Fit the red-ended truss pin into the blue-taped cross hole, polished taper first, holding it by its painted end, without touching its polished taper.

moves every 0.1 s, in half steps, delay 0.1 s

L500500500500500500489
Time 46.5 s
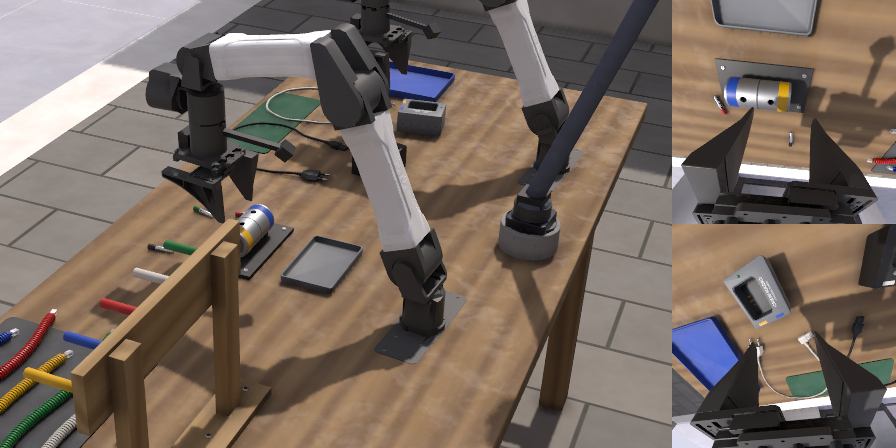C530 R537719770503600498452500412075 L467721639503600499452500412075

L496504512500496500500
L491508531499490502489
L483518558498480503500
L482528587496472502490
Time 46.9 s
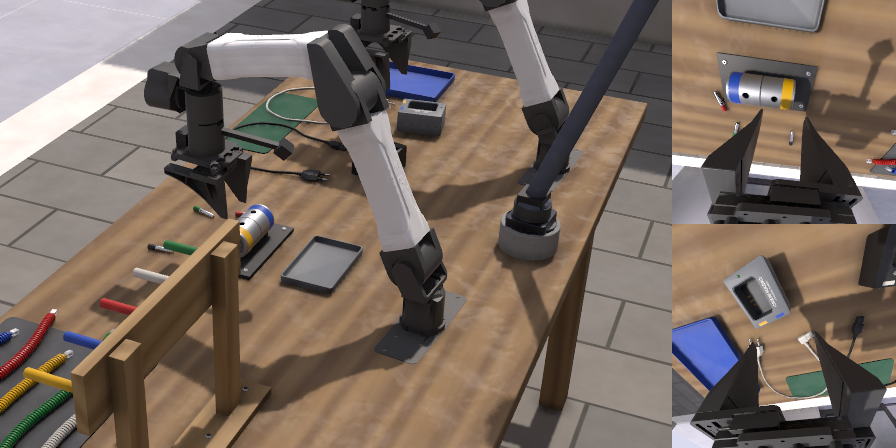C530 R537719770503600498452500412075 L466722642502600499456500410053

L484540603496468502500
L489546607496466502489
L496548600495468504500
L500548593496470505500
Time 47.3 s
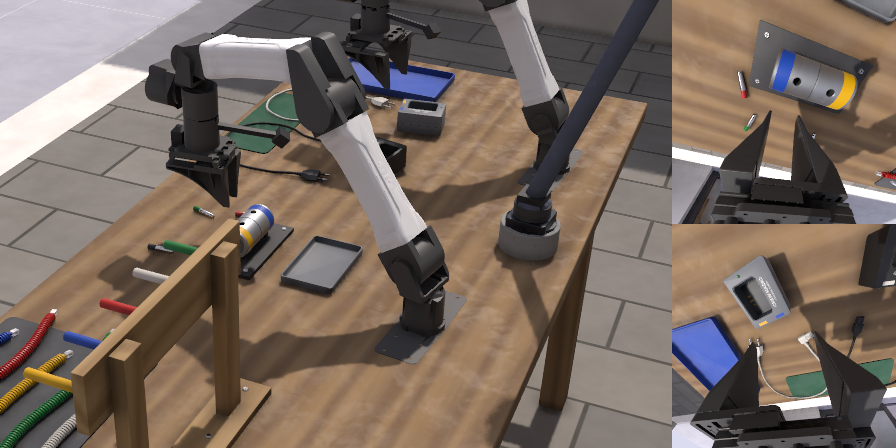C530 R537719770503600498452500412075 L463729661501600497476497403032

L502546577498476503500
L504542561499480502500
L501534541499486502500
L502526524
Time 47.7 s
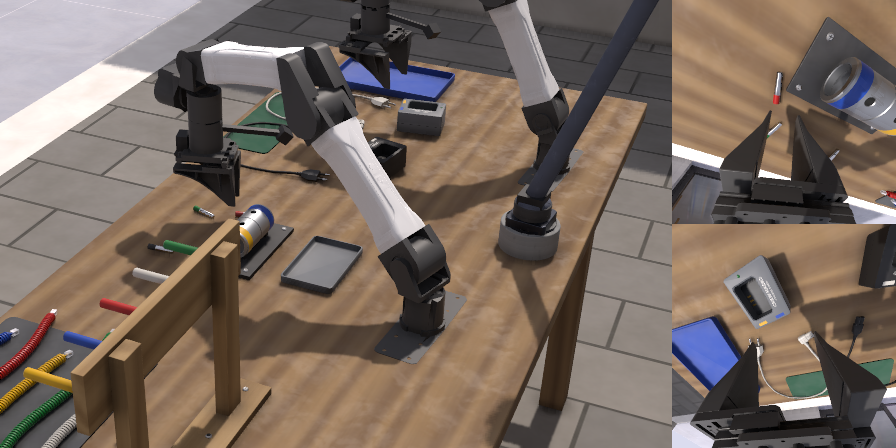C530 R537719770503600498452500412075 L464736674500600496491496401032

L500516513
hold
hold
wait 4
L503516502499504502494
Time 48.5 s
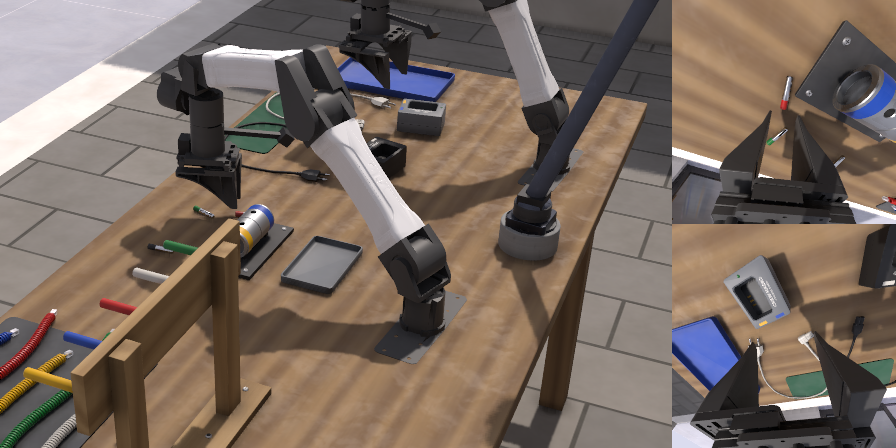C530 R537719770503600498452500412075 L464738676500600496493496400032

L505528504499508502500
L506534502
L504528501497504500500
L503524500
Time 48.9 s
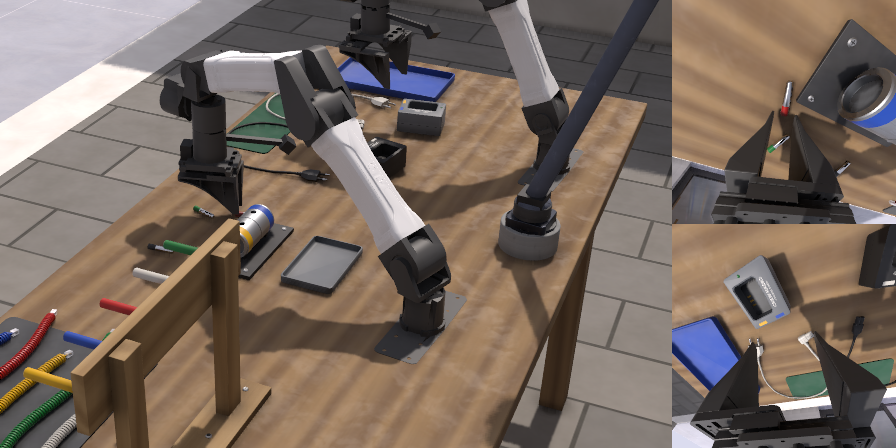C530 R537719770503600498452500412075 L465742677499600496490496401026

L503518500
hold
hold
hold
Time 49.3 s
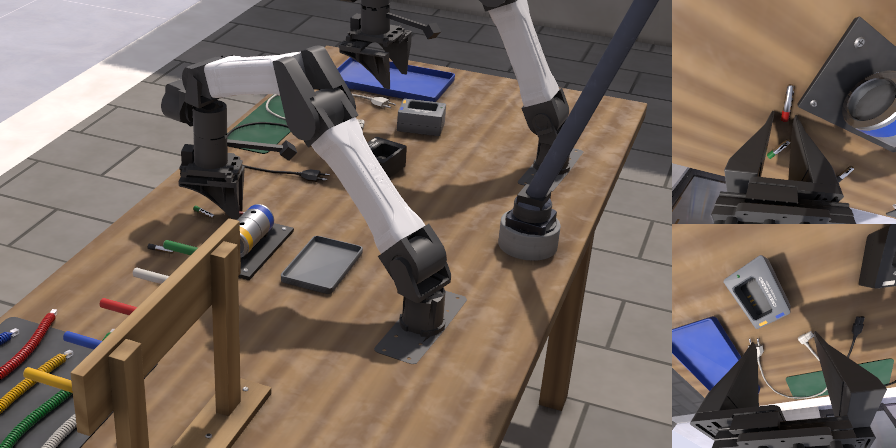C530 R537719770503600498452500412075 L465744677499600495489495401026

hold
hold
L503508500498502499474
hold
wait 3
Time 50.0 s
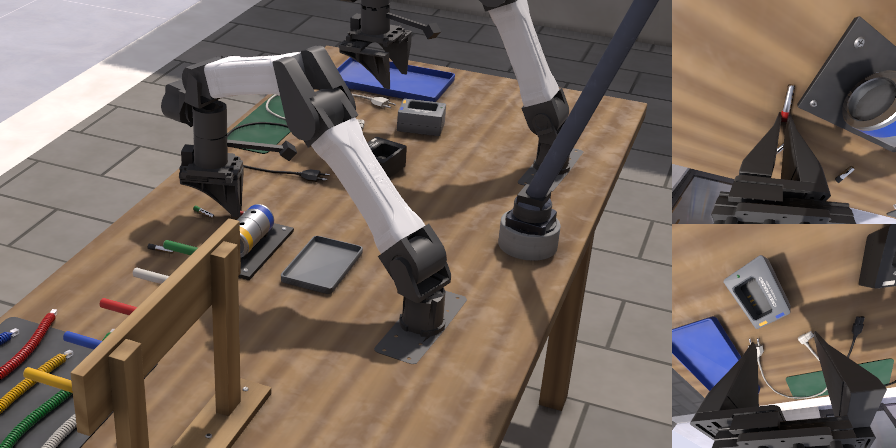C530 R537719770503600498452500412075 L465744677499600495489495401008

hold
L504484501500498500500
L509462502499494502500
L528448503500482503500
L546448505504468505500
L566466505502460507500
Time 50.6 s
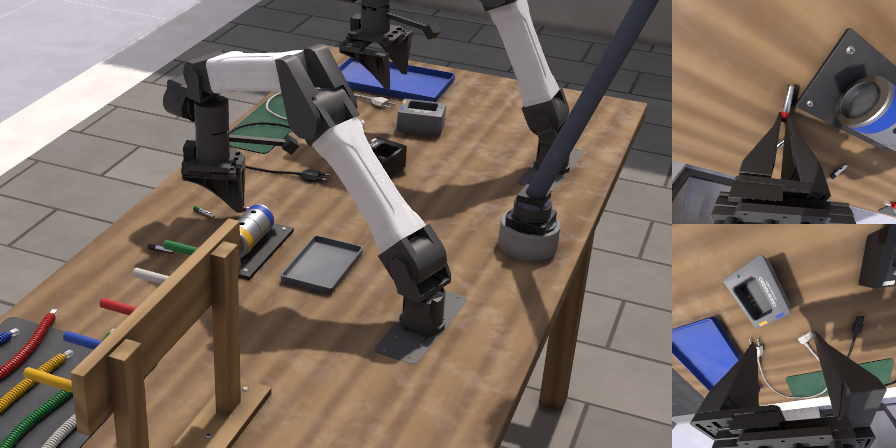C530 R537719770503600498452500412075 L467741677500600494494494400008

L575492504502458507500
L570518503500470503500
L557532501500482500500
L536530500
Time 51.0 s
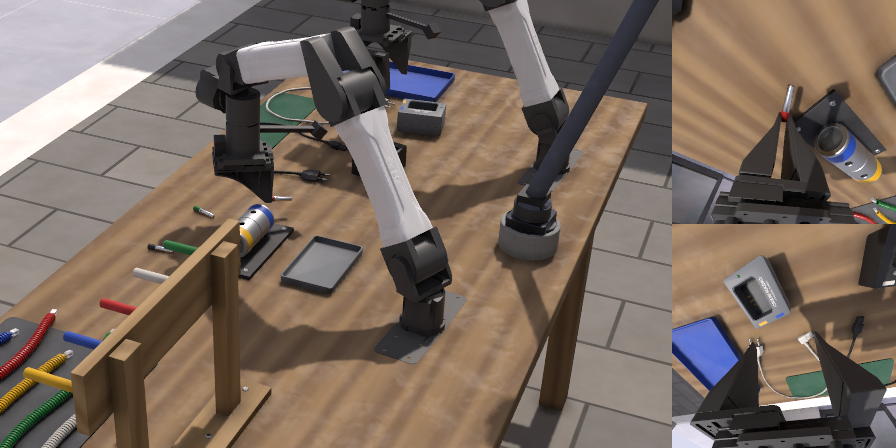C530 R537719770503600498452500412075 L479738678497600495518496402008

L518522499
L507516500
L504512501500500500500
hold
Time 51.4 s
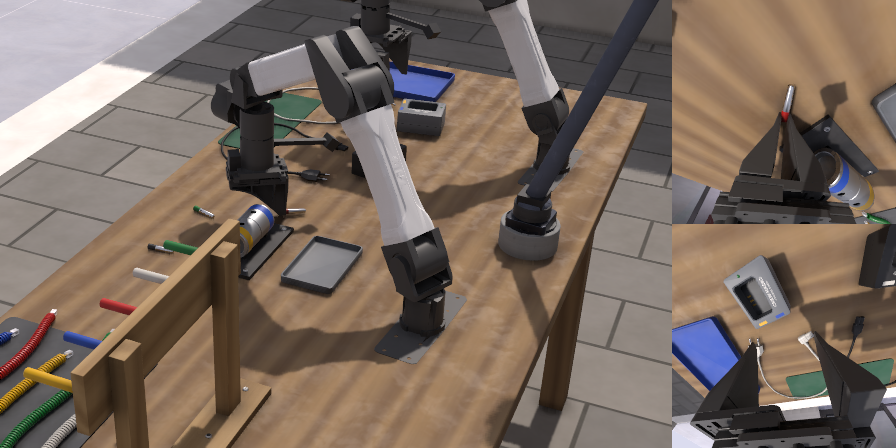C530 R537719770503600498452500412075 L484744677498600495521495402008

L502502501500500500521
hold
hold
hold
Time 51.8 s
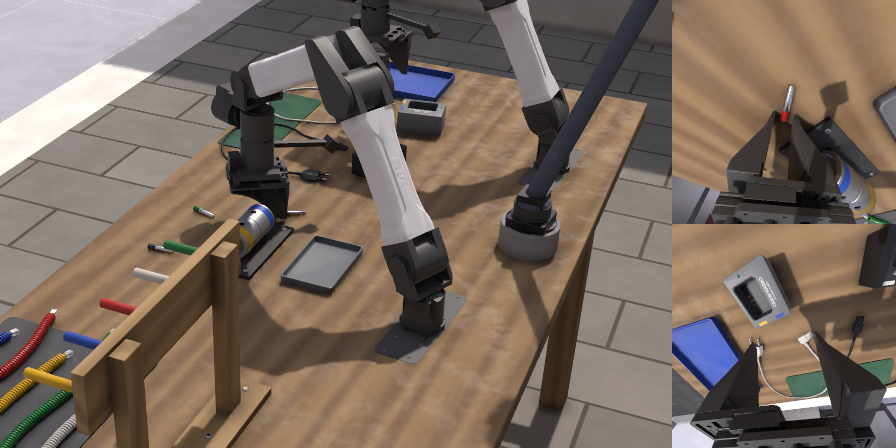C530 R537719770503600498452500412075 L484745677498600495521495402029

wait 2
L502498501501500488500
L501496498504498478500
L502494501508498463500
L500494500510496454500
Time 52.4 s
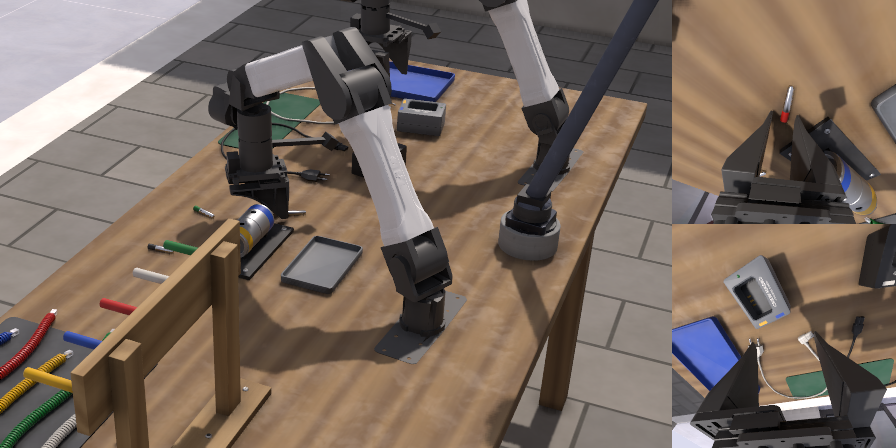C530 R537719770503600498452500412075 L484744677504600495521495402029

L502498501509496452500
L504500501507496458500
L504502501507498468500
L502504501505498481494
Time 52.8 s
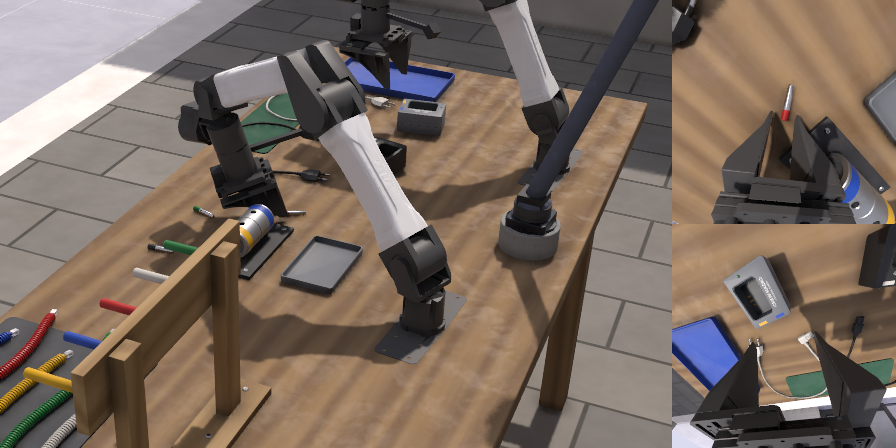C530 R537719770503600498452500412075 L485743677533595501522494403029

L500508500504500491500
L497512500
L497512500
hold
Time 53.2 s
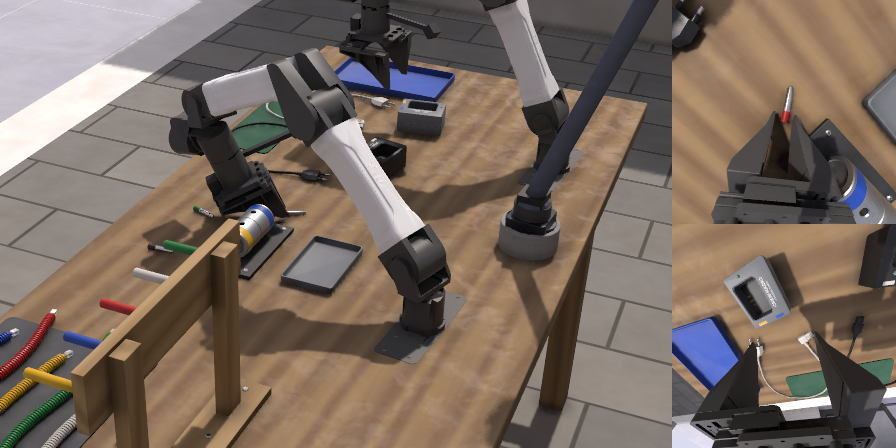C530 R537719770503600498452500412075 L485744678540592504521495402023

hold
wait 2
L500508500498500499476
hold
L497508498
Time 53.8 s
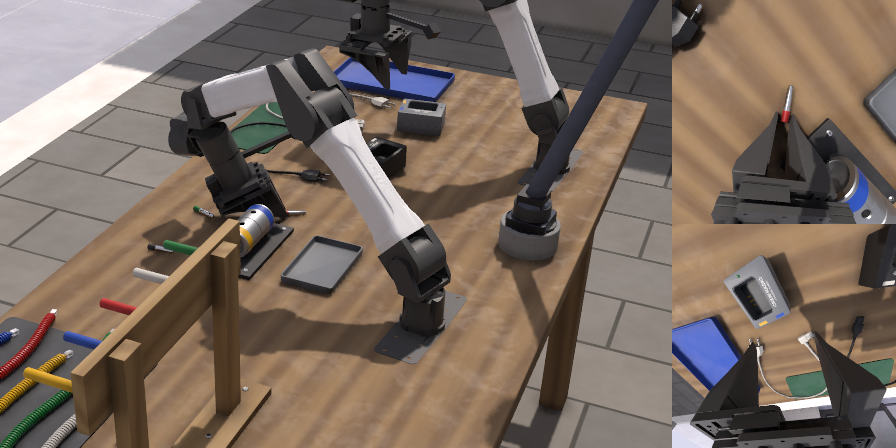C530 R537719770503600498452500412075 L486744678540591503521494402009

hold
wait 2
L497482498501502506500
L492454494502508514500
L483428487502516534500
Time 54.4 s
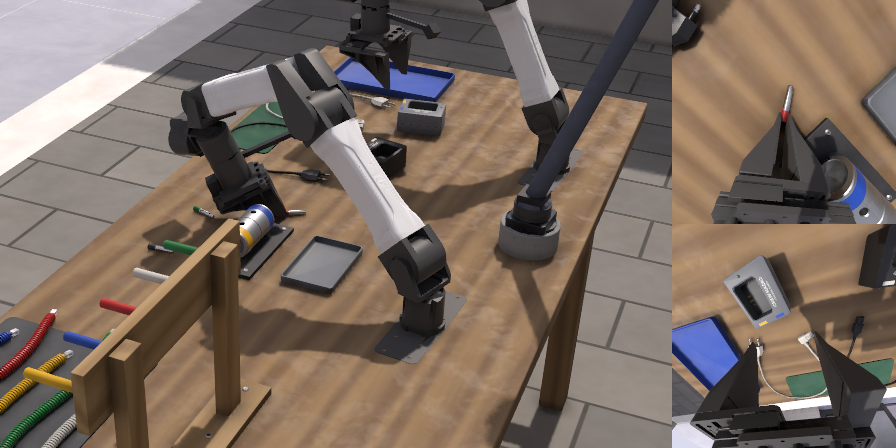C530 R537719770503600498452500412075 L485743677539592502520494402008

L477410485501526551500
L475408481501530564500
L477420475502530567500
L481434468499528570500
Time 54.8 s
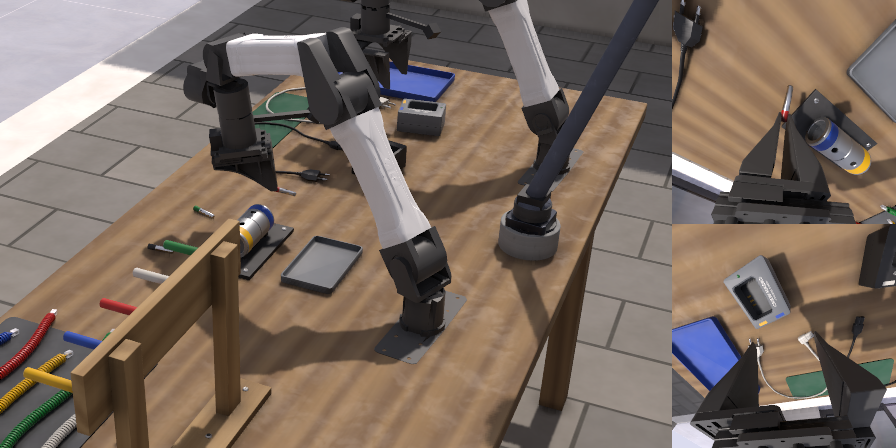C530 R537719770503600498452500412075 L480728674507600500506500400008

L484444465498524572500
L484450462499520574500
L484454458500514576500
L486458456503508575500
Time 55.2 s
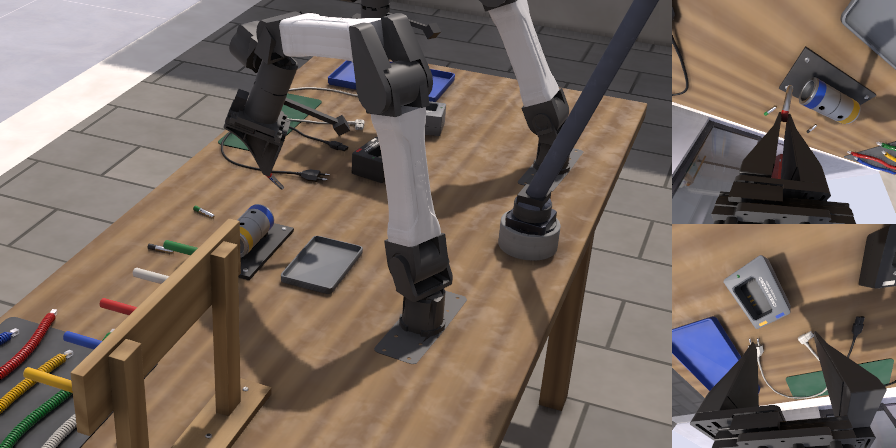C530 R537719770503600498452500412075 L477718668460592502491498400008

L485464453504504576500
L486476452505498572500
L488486453505494566500
L489500459506490552500
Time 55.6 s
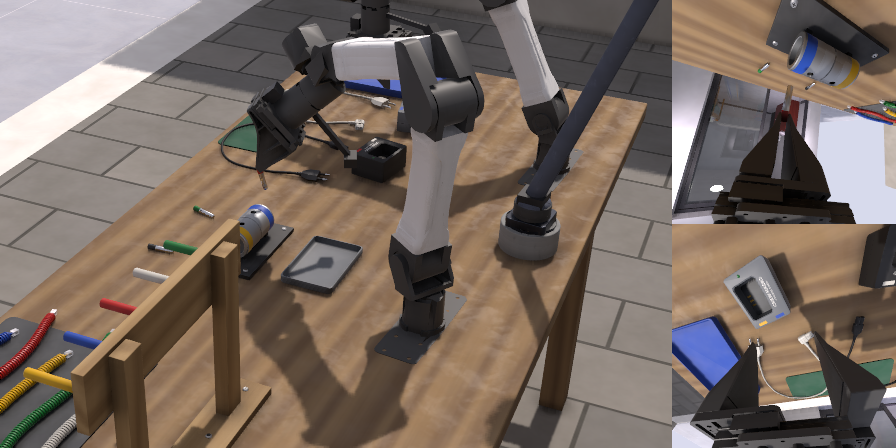C530 R537719770503600498452500412075 L474713660422563505491498400008

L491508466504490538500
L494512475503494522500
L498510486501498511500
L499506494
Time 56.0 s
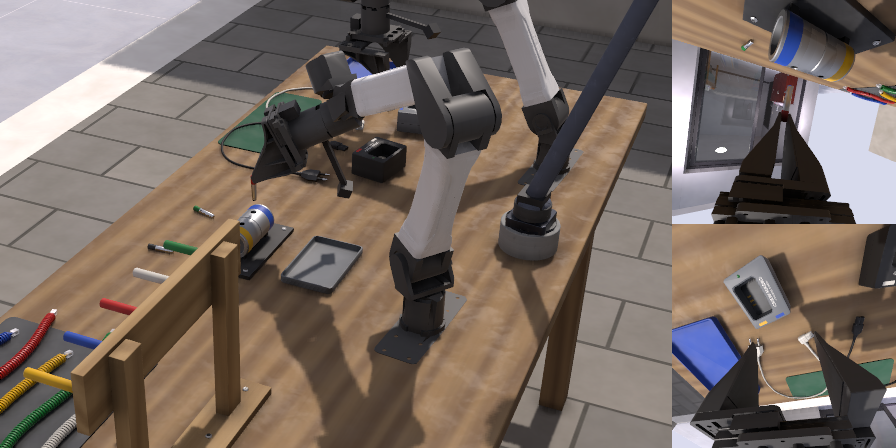C530 R537719770503600498452500412075 L472715654411545502497499400008

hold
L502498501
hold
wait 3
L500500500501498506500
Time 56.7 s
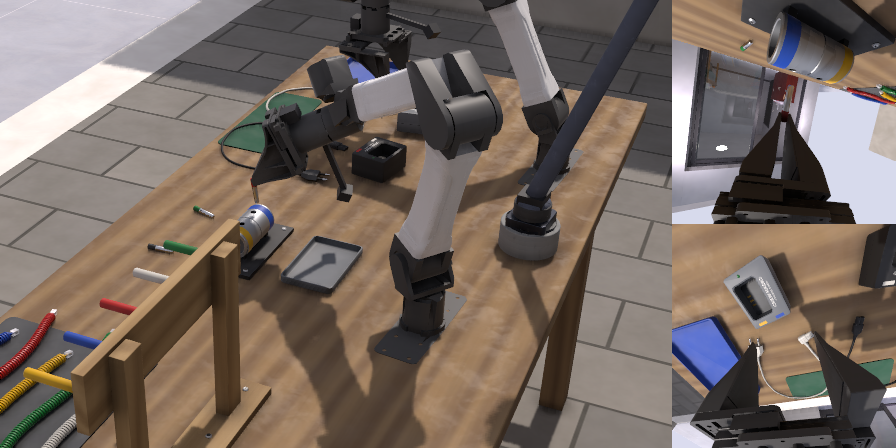C530 R537719770503600498452500412075 L472715654410544503496499400008

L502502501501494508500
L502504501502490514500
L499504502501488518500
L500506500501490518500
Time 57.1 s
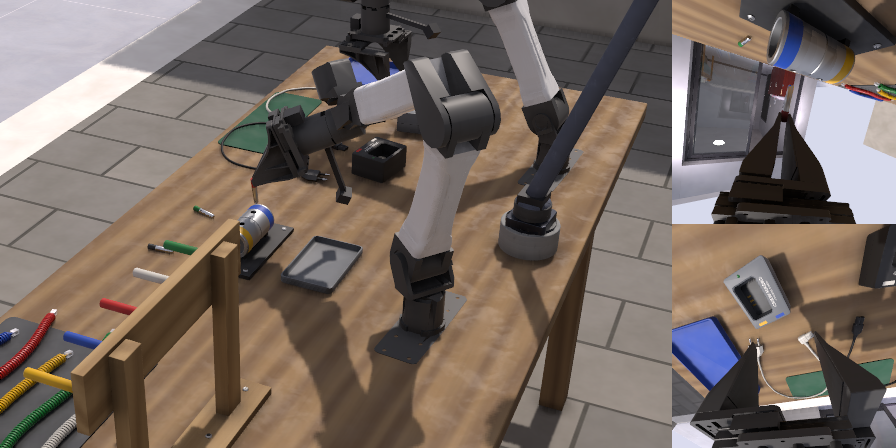C530 R537719770503600498452500412075 L472716654408538499500500400008

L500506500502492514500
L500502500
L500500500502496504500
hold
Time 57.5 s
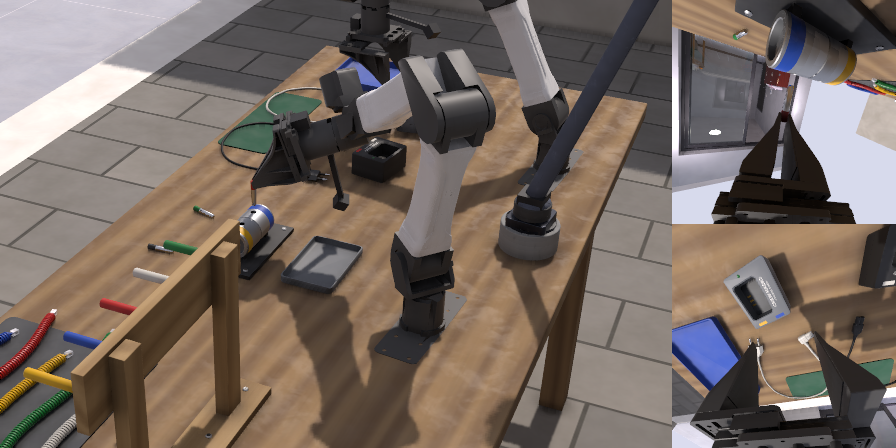C530 R537719770503600498452500412075 L472716654405532496505500400008

hold
hold
L502508501
L500514503
L499514502
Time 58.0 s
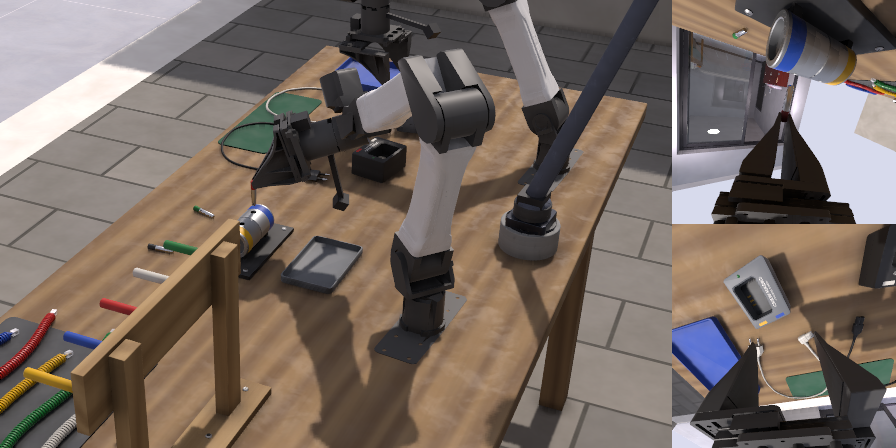C530 R537719770503600498452500412075 L472717654405531495505501400008

L500510500500498503500
L502508501
L500510500
L500510500
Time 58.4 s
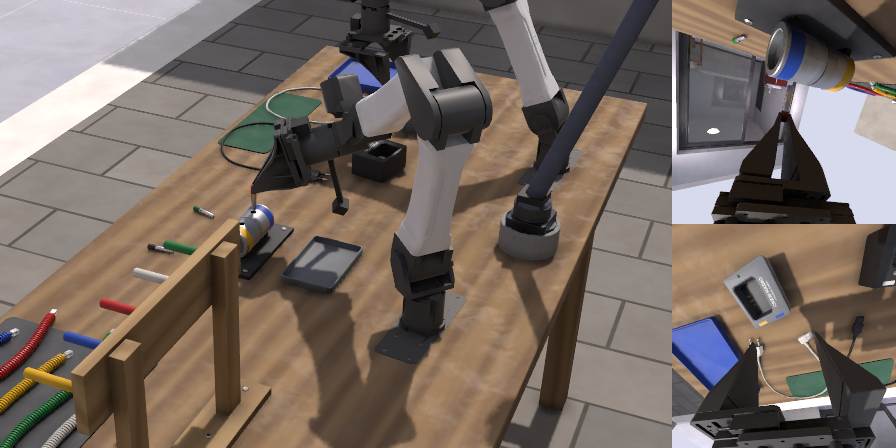C530 R537719770503600498452500412075 L472719654405531495506501400008

L500510500
L500512500
L500514500
hold
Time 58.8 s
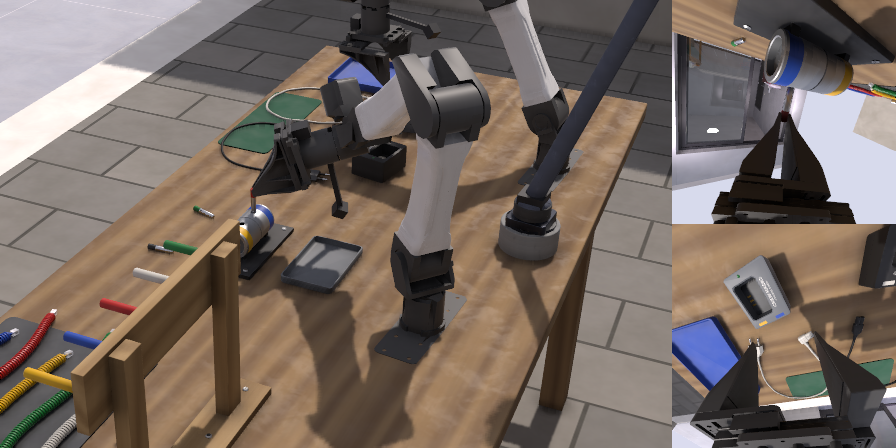C530 R537719770503600498452500412075 L472721654405530494506501400008

L503506502
hold
hold
L499508502
L500514500501500498500
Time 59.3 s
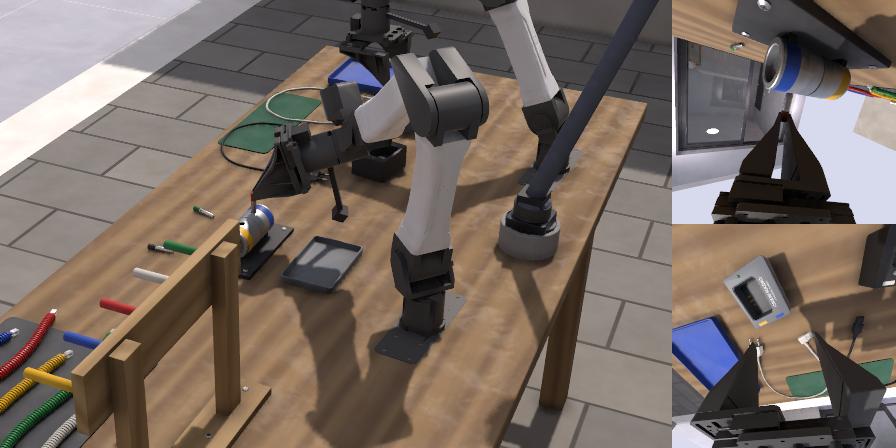C530 R537719770503600498452500412075 L472722654405530494506501400008

L503522500500502497500
L506528499498502496500
L510540497493504492500
L514554488489506489500
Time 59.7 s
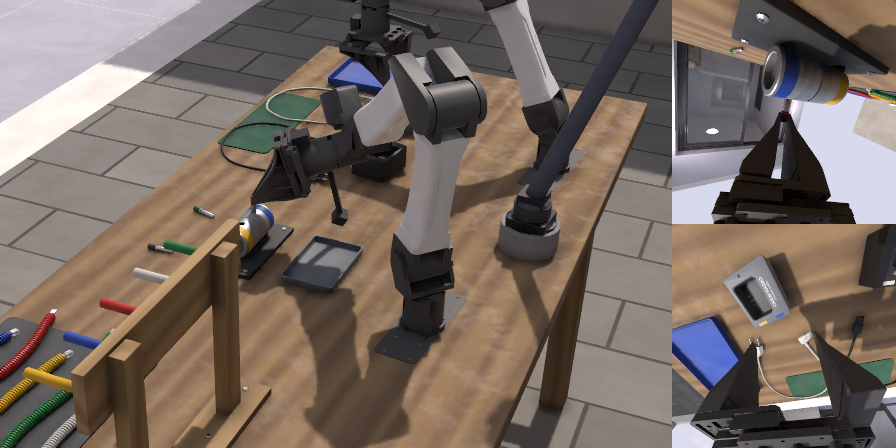C530 R537719770503600498452500412075 L472724654405531494506501400008

L524574475479508481500
L536594462469512471500
L550612445456514462500
L565636431446518451500
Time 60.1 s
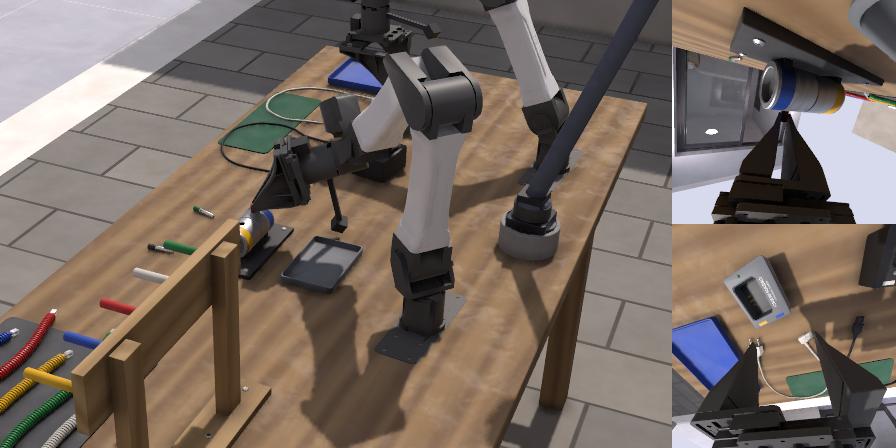C530 R537719770503600498452500412075 L473729654405532494506498400008

L578656414438520443500
L591670404433522436500
L591668401433522436500
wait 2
L566628430449516451500
L546592457466512466500
L527558475479508479500
L511530489489504489500
L503502500500500497500
L497480510508500503500
L494476511509498504500
L494476511
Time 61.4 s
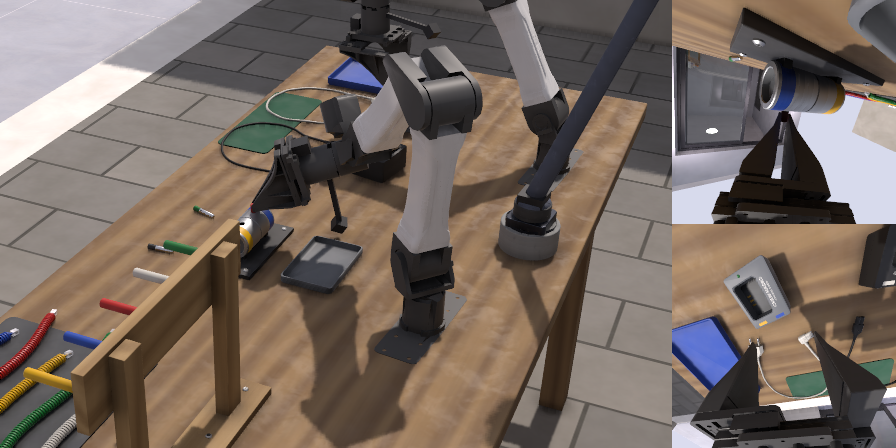C530 R537719770503600498452500412075 L472727654405530494507501400008

hold
hold
L496488505503500502500
L500498503500502500521
L502500504
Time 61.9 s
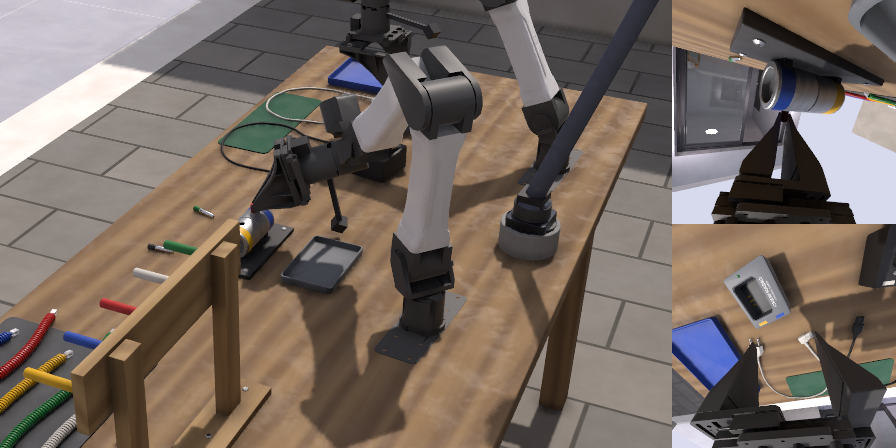C530 R537719770503600498452500412075 L472727654405530494507501400008

hold
hold
L501500498498502499515
hold
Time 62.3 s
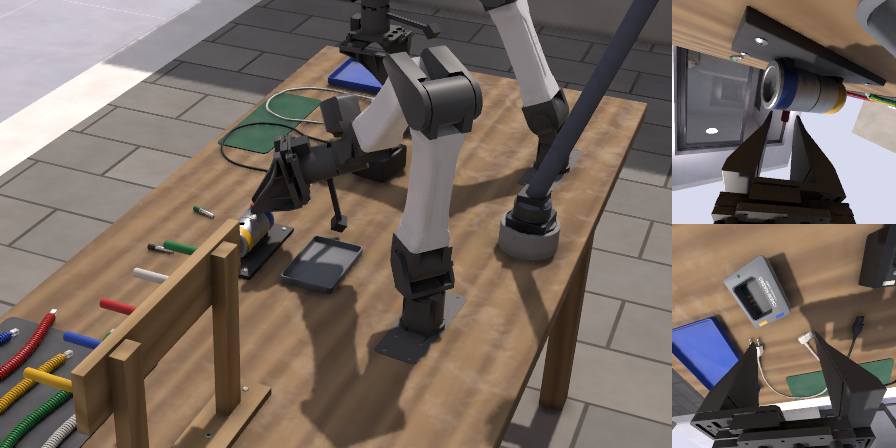C530 R537719770503600498452500412075 L472727654405530494507501400040

L504496501
L504480501
L506460499
L518436503
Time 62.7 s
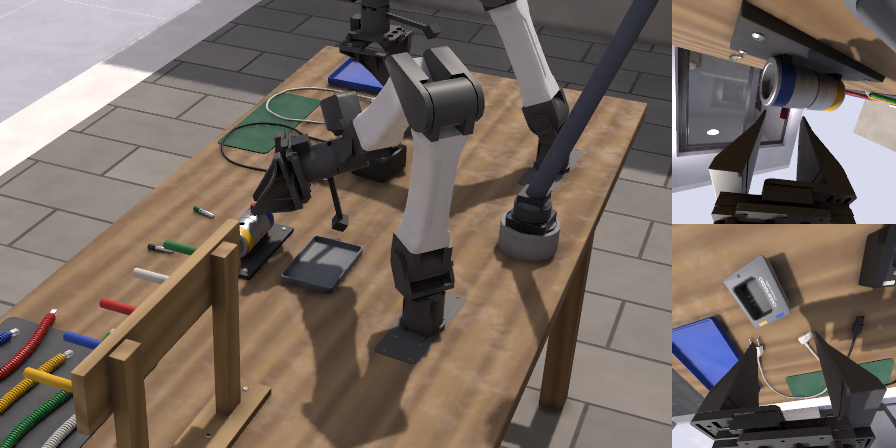C530 R537719770503600498452500412075 L473725654405531494506500400044

L530422503
L536428502
L531446499
L521470499
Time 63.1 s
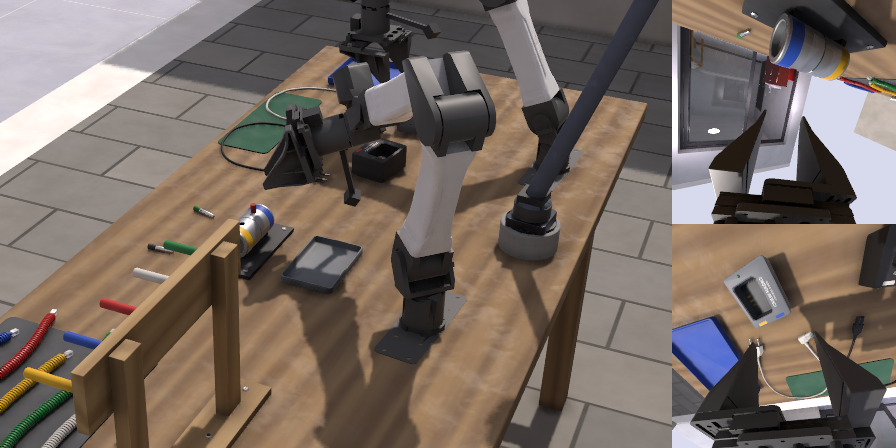C530 R537719770503600498452500412075 L478713655405531495505501400044

hold
hold
L500494500503500502500
hold
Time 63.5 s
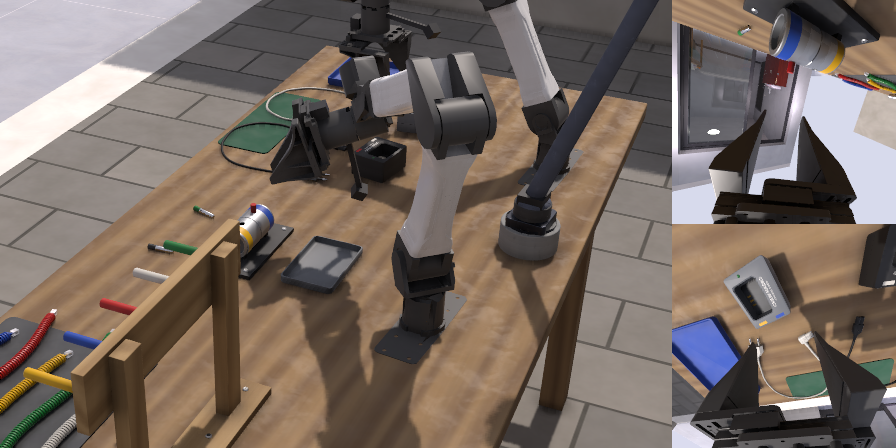C530 R537719770503600498452500412075 L479711654405531495505500400044

hold
hold
hold
hold
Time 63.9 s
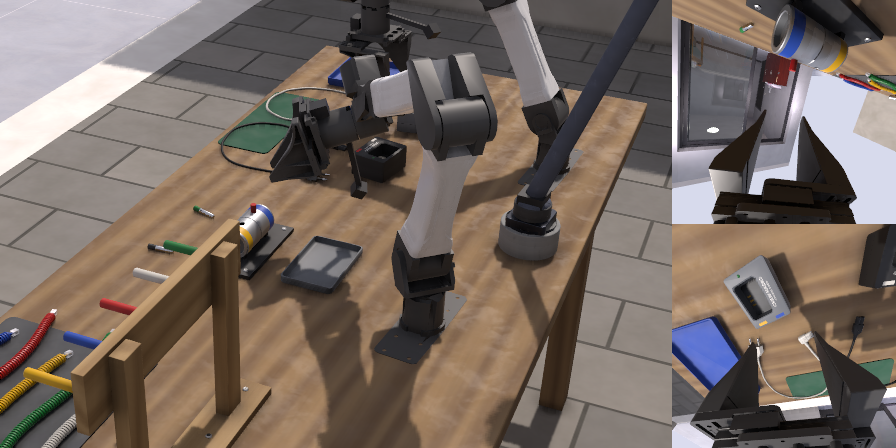C530 R537719770503600498452500412075 L479711655405531495505501400044

hold
hold
hold
hold
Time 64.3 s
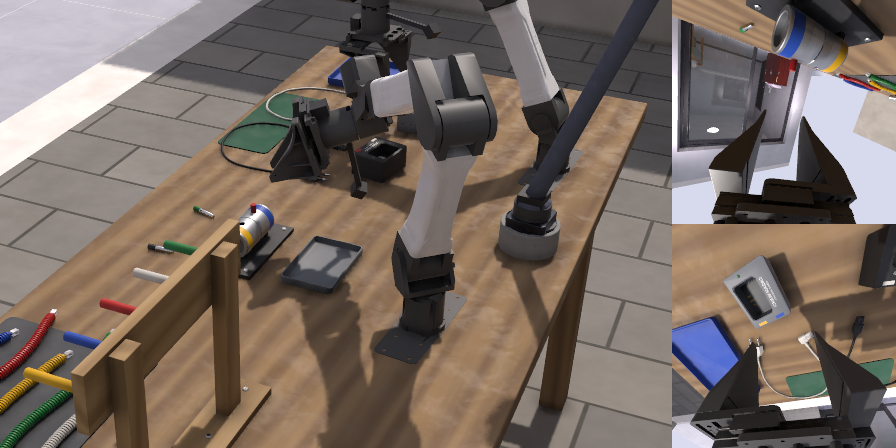C530 R537719770503600498452500412075 L479711655405531495505501400044

hold
hold
hold
hold
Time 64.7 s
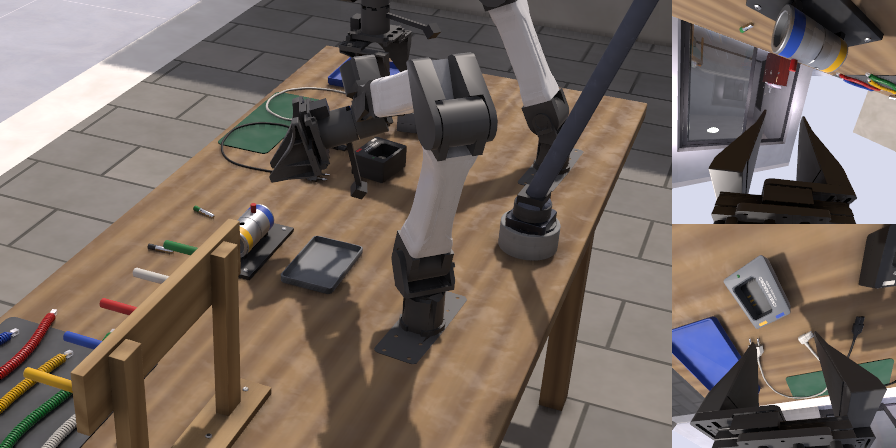C530 R537719770503600498452500412075 L479711655405531495505501400044

done
